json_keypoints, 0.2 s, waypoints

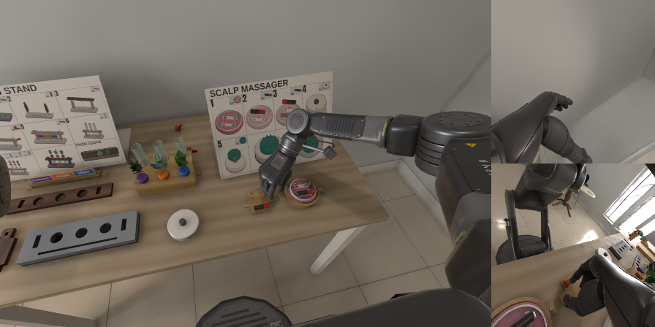R 412 -188 62, -6 -2 -100, -53 85 2, 13, tips 15 28 124, 15 67 126, 6 44 74, -9 40 66, -21 39 60. L 525 35 679, -22 -97 6, -98 22 -5, 96, tips 15 12 123, 21 -106 124, 4 -106 125, -13 -107 122, -28 -104 102. Base. Head -12 51. Camera 71 -17 661, 61 -14 -78, -22 -98 0
{"right": {"points": [419.0, -186.2, 181.6, 420.2, -202.0, 61.6, 403.0, -174.3, 62.2], "thumb": [15.0, 27.7, 124.5], "index": [15.2, 67.1, 125.7], "middle": [6.5, 43.7, 74.1], "ring": [-9.4, 40.4, 65.6], "little": [-20.9, 39.1, 59.5]}, "left": {"points": [551.5, 151.4, 672.2, 468.7, 47.1, 676.1, 581.8, 22.0, 681.7], "thumb": [15.0, 12.0, 123.1], "index": [21.1, -105.6, 124.2], "middle": [4.0, -106.2, 125.3], "ring": [-12.6, -106.9, 121.5], "little": [-28.1, -104.4, 102.2]}, "base": [0.0, 0.0, 0.000], "head": [-0.217, 0.884]}

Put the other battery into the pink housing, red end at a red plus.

{"right": {"points": [413.4, -172.0, 176.6, 420.3, -184.7, 56.3, 395.5, -163.4, 57.1], "thumb": [15.0, 27.8, 124.4], "index": [15.0, 67.3, 125.7], "middle": [6.4, 43.7, 74.2], "ring": [-9.5, 39.7, 64.9], "little": [-20.7, 39.0, 59.5]}, "left": {"points": [551.5, 151.9, 672.1, 468.6, 47.5, 676.0, 581.7, 22.4, 681.8]}, "base": [-0.2, 0.0, 0.000]}
